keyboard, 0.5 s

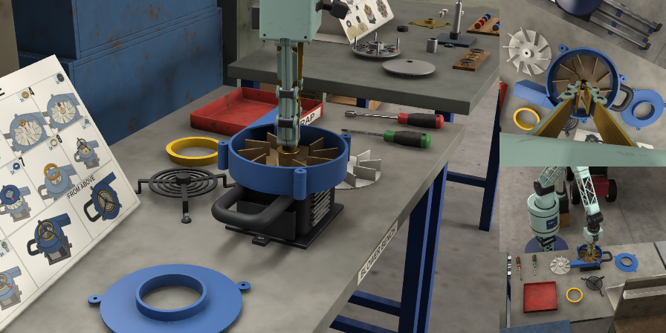R 67 438 1150, 0 100 0, -21 0 -98, 10. Base. Camera 603, 0 40 92, 100 0 0

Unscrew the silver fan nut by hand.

> z11
